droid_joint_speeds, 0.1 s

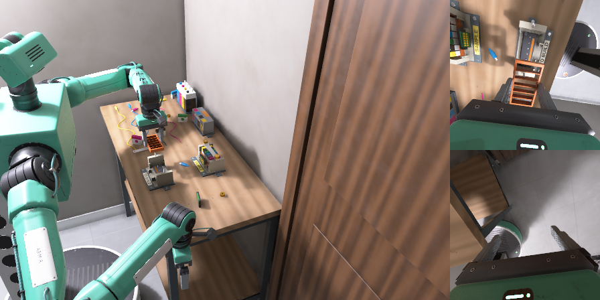R joints 26 72 -29 123 -104 98 -140, 440 -405 32, 0 0 -100, 0 -100 0, 110. L joints 81 42 -74 129 91 -102 6, 426 141 134, 0 0 -100, -99 -17 0, 53. Torso joints 549. Base. Camera 353 -1123 961, 23 79 -57, 97 -26 3

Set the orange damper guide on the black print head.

[-0.02, 0.00, -0.01, 0.00, -0.02, -0.03, 0.00, 0.00, 0.27, -0.41, -0.52, -0.29, -0.08, 0.36, 0.16, 0.57, 0.013, 0.000, 0.000, 0.00]
